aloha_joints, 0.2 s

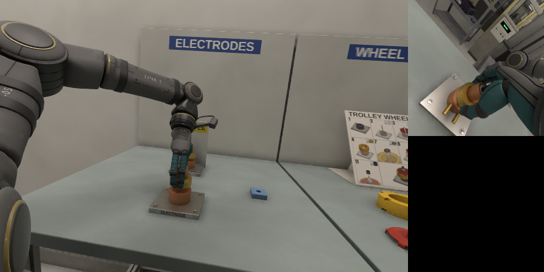R joints 140 -47 100 92 20 106 131, 364 -118 917, 0 0 -100, -100 -5 0, 47, tips 13 9 104, 20 69 106, 5 69 106. Torso joints 437. Base. Camera -30 -207 1087, 98 11 -17, 12 -99 9
[2.443, -0.829, 1.747, 1.611, 0.342, 1.851, 2.281, 0.59, 0.013, 0.009, 0.104, 0.020, 0.069, 0.106, 0.005, 0.069, 0.106, 0.437, 0.000, 0.000, 0.000]

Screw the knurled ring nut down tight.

[2.444, -0.827, 1.748, 1.610, 0.342, 1.852, 2.280, 0.68, 0.013, 0.004, 0.104, 0.020, 0.074, 0.106, 0.005, 0.074, 0.106, 0.437, 0.000, 0.000, 0.000]
